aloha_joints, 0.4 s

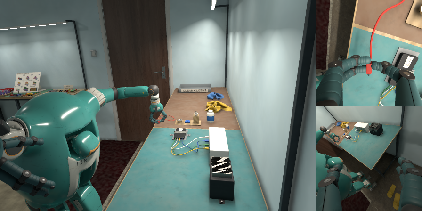R joints 11 80 51 113 132 -93 88, 331 -333 368, 29 73 -61, 73 -59 -35, 126, tips 0 -75 146, 12 74 147, -12 74 147. L joints -30 69 47 113 -104 93 22, 238 595 72, 5 9 -99, 92 37 8, 3, tips 0 12 129, 12 -5 129, -12 -12 130. Torso joints 454. Base. Camera 765 -618 631, -38 87 -31, 93 37 -7
[-0.517, 1.213, 0.815, 1.975, -1.817, 1.630, 0.389, 0.02, 0.000, 0.012, 0.129, 0.012, -0.005, 0.129, -0.012, -0.012, 0.130, 0.199, 1.403, 0.886, 1.965, 2.305, -1.620, 1.534, 1.00, 0.000, -0.075, 0.146, 0.012, 0.074, 0.147, -0.012, 0.074, 0.147, 0.454, 0.000, 0.000, 0.000]

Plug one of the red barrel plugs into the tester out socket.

[-0.517, 1.213, 0.815, 1.975, -1.817, 1.630, 0.389, 0.00, 0.000, -0.005, 0.117, 0.012, 0.007, 0.121, -0.012, 0.005, 0.121, 0.199, 1.403, 0.886, 1.965, 2.305, -1.620, 1.534, 1.00, 0.000, -0.075, 0.146, 0.012, 0.074, 0.147, -0.012, 0.074, 0.147, 0.454, 0.000, 0.000, 0.000]
